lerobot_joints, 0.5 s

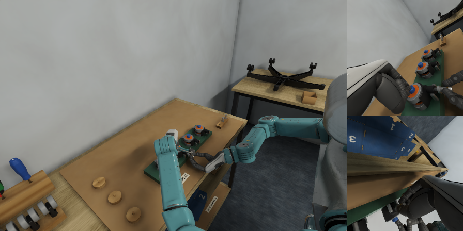R joints 85 21 -84 114 -1 -58 -42, 632 50 50, 100 5 0, -4 88 -47, 2, tips 15 36 124, 21 55 125, 4 52 125. L joints 95 33 -59 82 84 -52 -8, 712 78 94, 16 -33 -93, -61 71 -35, 0, tips 21 -44 80, 17 -51 125, 6 -44 75. Torso joints 73. Base. Camera 325 536 630, 55 -65 -53, -78 -62 -4
{"right_j1.pos": 84.8, "right_j2.pos": 21.0, "right_j3.pos": -83.8, "right_j4.pos": 113.7, "right_j5.pos": -1.3, "right_j6.pos": -57.7, "right_j7.pos": -41.9, "right_grip.pos": 2, "right_thumb_x.pos": 15.4, "right_thumb_y.pos": 36.2, "right_thumb_z.pos": 124.2, "right_index_x.pos": 20.9, "right_index_y.pos": 54.8, "right_index_z.pos": 125.3, "right_middle_x.pos": 3.6, "right_middle_y.pos": 51.9, "right_middle_z.pos": 125.3, "left_j1.pos": 94.5, "left_j2.pos": 33.1, "left_j3.pos": -58.9, "left_j4.pos": 82.5, "left_j5.pos": 84.3, "left_j6.pos": -51.7, "left_j7.pos": -8.3, "left_grip.pos": 0, "left_thumb_x.pos": 21.0, "left_thumb_y.pos": -44.0, "left_thumb_z.pos": 80.2, "left_index_x.pos": 16.7, "left_index_y.pos": -50.7, "left_index_z.pos": 125.3, "left_middle_x.pos": 6.0, "left_middle_y.pos": -44.0, "left_middle_z.pos": 74.5, "t1.pos": 72.8, "forward.pos": 0.0, "left.pos": 0.0, "turn_left.pos": 0.0}

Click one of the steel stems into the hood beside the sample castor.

{"right_j1.pos": 86.2, "right_j2.pos": 21.0, "right_j3.pos": -83.1, "right_j4.pos": 108.1, "right_j5.pos": 1.1, "right_j6.pos": -52.3, "right_j7.pos": -42.7, "right_grip.pos": 0, "right_thumb_x.pos": 14.4, "right_thumb_y.pos": 43.2, "right_thumb_z.pos": 122.2, "right_index_x.pos": 20.5, "right_index_y.pos": 50.2, "right_index_z.pos": 123.6, "right_middle_x.pos": 4.6, "right_middle_y.pos": 50.6, "right_middle_z.pos": 125.1, "left_j1.pos": 94.0, "left_j2.pos": 32.6, "left_j3.pos": -59.5, "left_j4.pos": 81.6, "left_j5.pos": 84.2, "left_j6.pos": -51.9, "left_j7.pos": -8.9, "left_grip.pos": 0, "left_thumb_x.pos": 21.1, "left_thumb_y.pos": -44.1, "left_thumb_z.pos": 79.8, "left_index_x.pos": 15.8, "left_index_y.pos": -54.0, "left_index_z.pos": 125.1, "left_middle_x.pos": 6.1, "left_middle_y.pos": -44.0, "left_middle_z.pos": 74.4, "t1.pos": 72.2, "forward.pos": -0.1, "left.pos": 0.0, "turn_left.pos": 0.0}
